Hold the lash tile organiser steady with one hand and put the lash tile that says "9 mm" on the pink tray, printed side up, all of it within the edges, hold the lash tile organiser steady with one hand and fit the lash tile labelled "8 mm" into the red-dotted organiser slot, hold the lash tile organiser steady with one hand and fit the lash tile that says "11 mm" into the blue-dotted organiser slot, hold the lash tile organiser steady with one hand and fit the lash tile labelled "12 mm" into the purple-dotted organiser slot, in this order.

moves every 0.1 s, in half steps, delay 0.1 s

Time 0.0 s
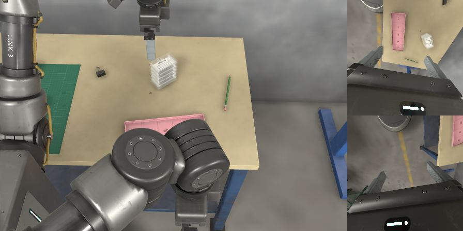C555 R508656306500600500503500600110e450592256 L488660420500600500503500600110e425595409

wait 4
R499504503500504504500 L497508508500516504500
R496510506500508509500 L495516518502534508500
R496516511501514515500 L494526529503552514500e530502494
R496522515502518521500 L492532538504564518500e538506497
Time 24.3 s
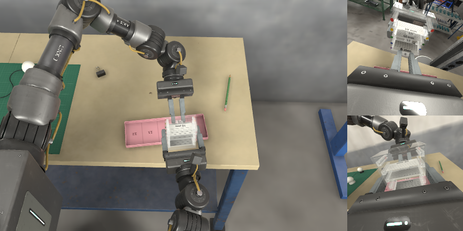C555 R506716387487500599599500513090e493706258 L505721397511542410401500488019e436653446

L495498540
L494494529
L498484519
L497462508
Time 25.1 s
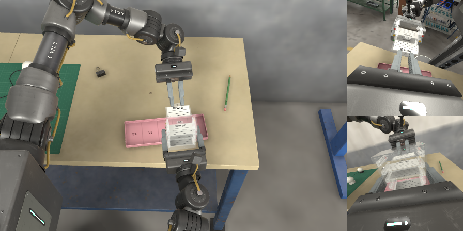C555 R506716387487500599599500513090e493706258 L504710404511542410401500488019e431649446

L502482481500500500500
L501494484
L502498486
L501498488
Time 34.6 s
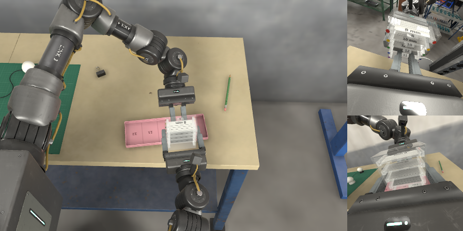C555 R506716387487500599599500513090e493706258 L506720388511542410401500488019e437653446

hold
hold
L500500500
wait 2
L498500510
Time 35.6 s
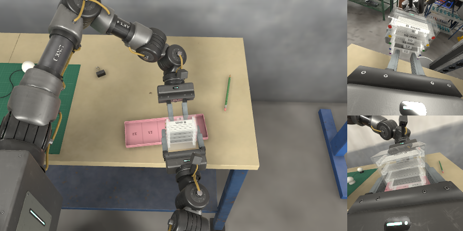C555 R506716387487500599599500513090e493706258 L506720392511542410401500488030e436653446

L497482508
L499478498
L499478494
L501486488
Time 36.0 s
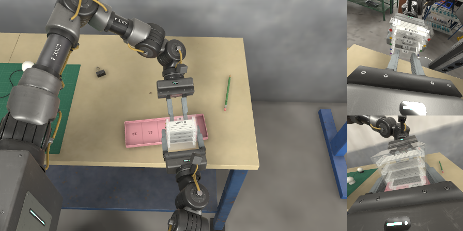C555 R506716387487500599599500513090e493706258 L506717393511542410401500488030e434652446

L503492483
L503498479
L503500479
L502500481
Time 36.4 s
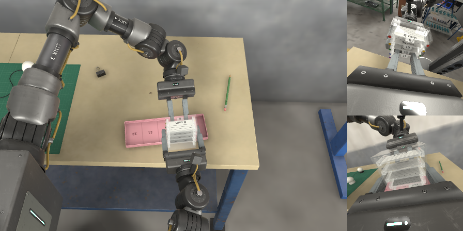C555 R506716387487500599599500513090e493706258 L506716390511542410401500488030e434651446

L500498487
hold
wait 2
L500500500500500500470
hold
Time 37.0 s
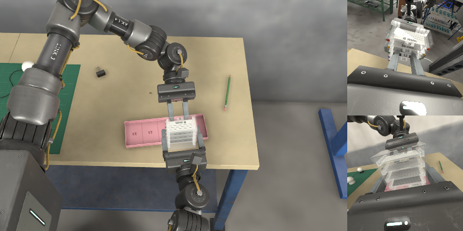C555 R506716387487500599599500513090e493706258 L506716388511542410401500488030e435651446

hold
hold
hold
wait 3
L499500507
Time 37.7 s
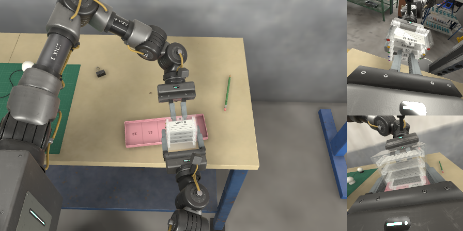C555 R506716387487500599599500513090e493706258 L506716388511542410401500488019e435651446

L496500515
L494498529
L494498538
L493500546
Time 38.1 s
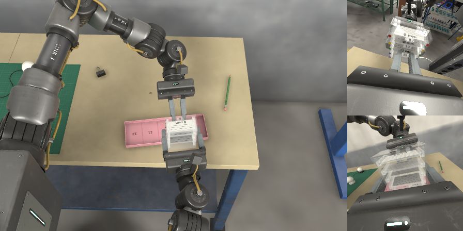C555 R506716387487500599599500513090e493706258 L506715392511542410401500488019e434651446

L494500547
L493500546
L495500540
L494504529
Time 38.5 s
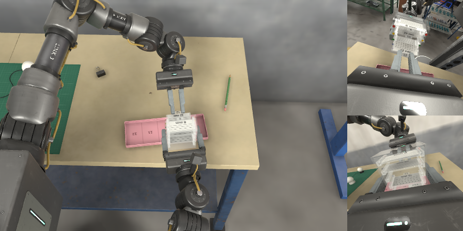C555 R506716387487500599599500513090e493706258 L505716401511542410401500488019e433651446

L497510517
L499524507
L500538500
L500544491
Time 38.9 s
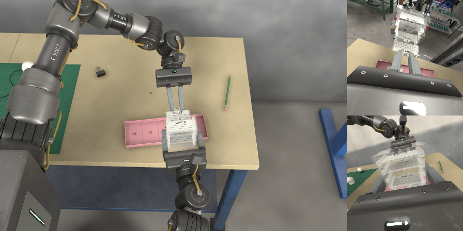C555 R506716387487500599599500513090e493706258 L504719405511542410401500488019e433652446

L502538486
L502524481
L502510481
L502500481
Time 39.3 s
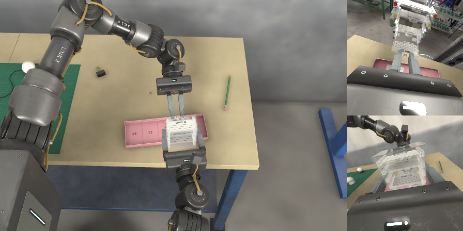C555 R506716387487500599599500513090e493706258 L505726402511542410401500488019e436656446

L502498486
L501500488
L500500491
L500500491
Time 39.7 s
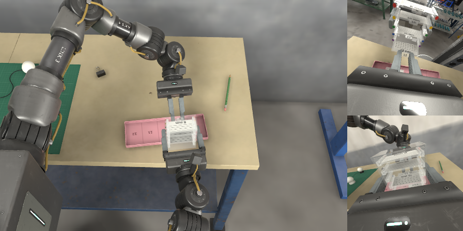C555 R506716387487500599599500513090e493706258 L505726399511542410401500488019e437656446

L500498491
hold
hold
hold
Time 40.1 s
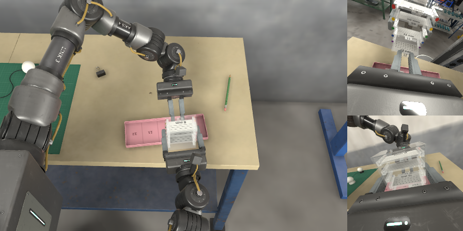C555 R506716387487500599599500513090e493706258 L505726398511542410401500488019e437656446

L501500488
L502500477
L503500465
L504498462
L505498464
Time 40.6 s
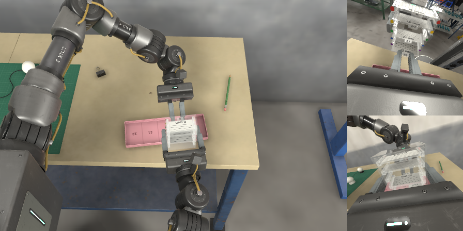C555 R506716387487500599599500513090e493706258 L506726394511542410401500488019e438655446

L503498470
L503500479
L502500486
hold
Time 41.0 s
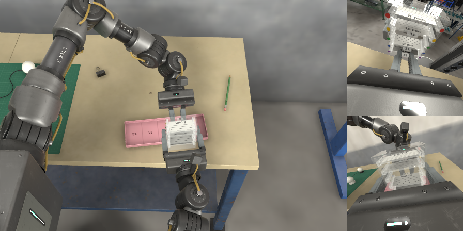C555 R506716387487500599599500513090e493706258 L506726388511542410401500488019e439655446

hold
L499498498
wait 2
L499500498500500500511
hold
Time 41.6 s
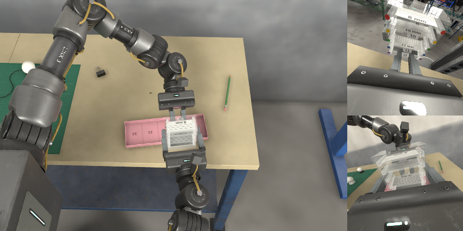C555 R506716387487500599599500513090e493706258 L506726388511542410401500488019e439655445

hold
hold
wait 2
L496498515
L495492531
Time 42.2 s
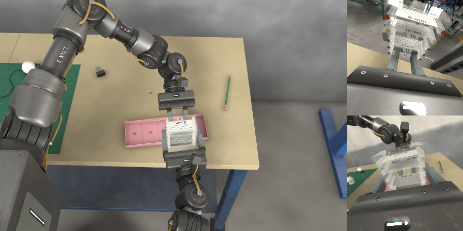C555 R506716387487500599599500513090e493706258 L506726388511542410401500488030e439655445

L495472536
L495450527500502500540
L498428510500502500540
L498420496502500499540
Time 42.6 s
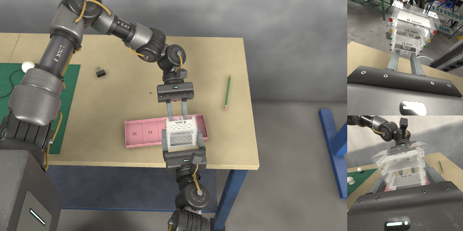C555 R506716387487500599599500513090e493706258 L506721394511542410401500488030e436653446

L499432489500500500540
L498454492500500500540
L500478496500500500540
L502492499500500500530
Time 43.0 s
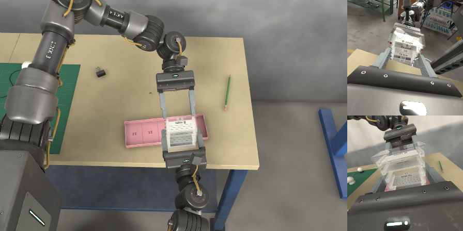C555 R506716387487500599599500513090e493706258 L506708393511542410401500488080e431647446

hold
L499498498
hold
hold
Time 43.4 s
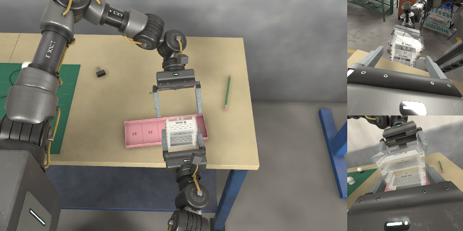C555 R506716387487500599599500513090e493706258 L506707393511542410401500488110e431647445

hold
L502502486
L503504470
L507506450
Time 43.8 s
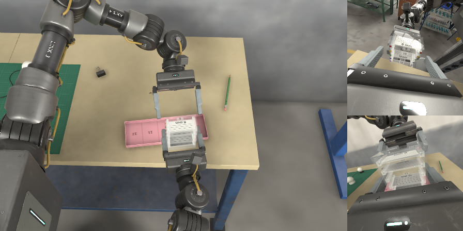C555 R506716387487500599599500513090e493706258 L506707391511542410401500488110e431647445

L507506441
L505506446
L504504462
L502500481
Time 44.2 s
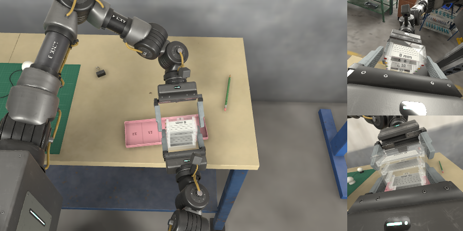C555 R506716387487500599599500513090e493706258 L507708381511542410401500488110e434647445

hold
hold
hold
L500500500500500500460
L500500500500500500460
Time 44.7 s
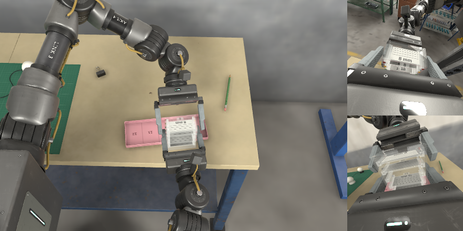C555 R506716387487500599599500513090e493706258 L507708379511542410401500488110e435647445

L499500498500500500460
L499500498500500500460
L499500498500500500490
L499498498500500500490
L500498500500500500490
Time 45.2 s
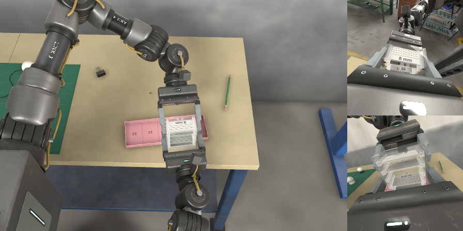C555 R506716387487500599599500513090e493706258 L507708380511542410401500488090e435647445

hold
hold
L499500498
hold
hold
R500498500500500500520
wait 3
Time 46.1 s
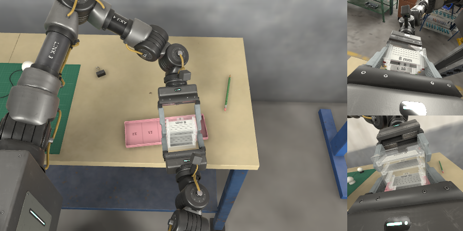C555 R506716387487500599599500513096e493706258 L507709380511542410401500488090e435647445

R499500498
hold
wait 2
L497498517502500499500
L494500538
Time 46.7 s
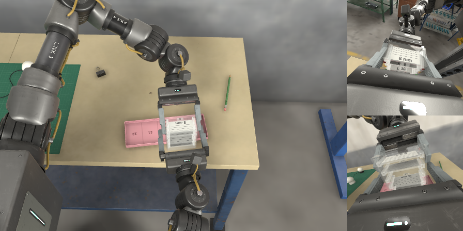C555 R506716387487500599599500513110e493706258 L507709379511542410401500488090e435647445

L491500567507500501500
L487502587510500502500
L487500600510500502500
L485504605507496501500
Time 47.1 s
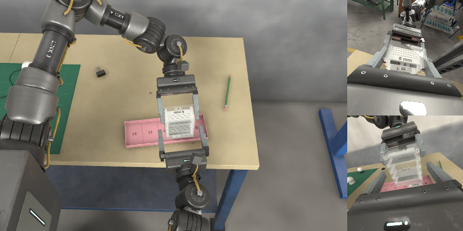C555 R506716387487500599599500513110e493706258 L506709391511546412401501487090e432645445

L484508613505488502500
L479512620504478500500
L476514628503472501500
L475516630501468502500
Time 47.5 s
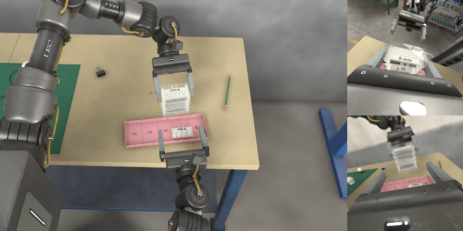C555 R506716387487500599599500513110e493706258 L503710413518550415402501480090e427644445

L475516630501468502500
L478518631501466502500
L477518630500466500500
L477520625500468500500
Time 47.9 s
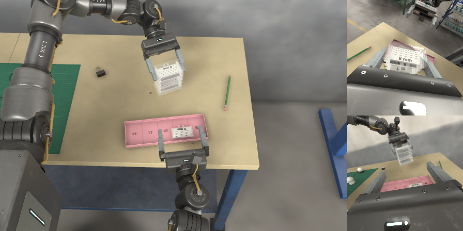C555 R506716387487500599599500513110e493706258 L498713439535550421409500459090e419650448

L481532601497474499500
L487548573495482498500
L494562538491490495500
L499566516492496493500
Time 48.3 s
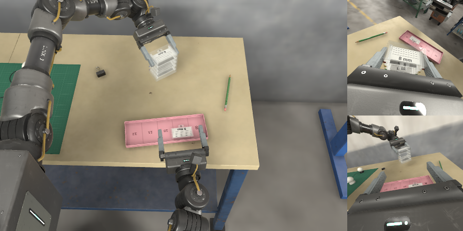C555 R506716387487500599599500513110e493706258 L494720460549548428418499443090e416661450

L503554501493498495500
L501534497496500496500
L500518496
L498512496
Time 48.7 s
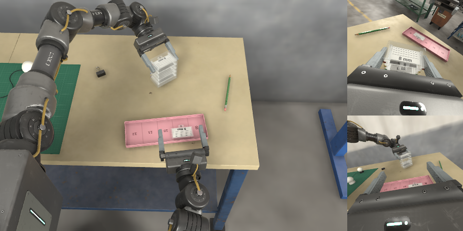C555 R506716387487500599599500513110e493706258 L495730462552543426419500442090e418672451

hold
hold
hold
hold
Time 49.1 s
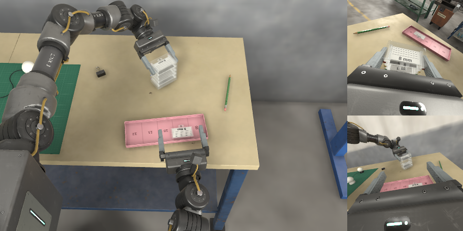C555 R506716387487500599599500513110e493706258 L494732462552543426419500442090e419674451

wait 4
L499496498500500500520
hold
hold
hold
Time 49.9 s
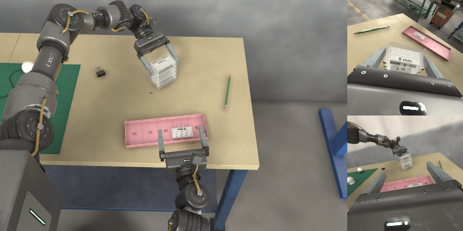C555 R506716387487500599599500513110e493706258 L494732462552543426419500442105e419673451

L500500500
hold
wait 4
L500502500
hold
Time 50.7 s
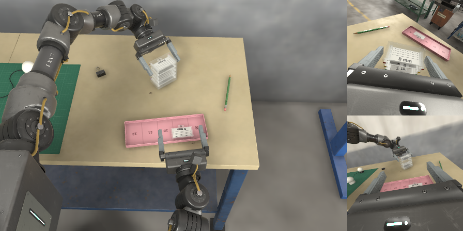C555 R506716387487500599599500513110e493706258 L494732462552543426419500442110e419673451

hold
hold
L490490512
L480480528
L464464549
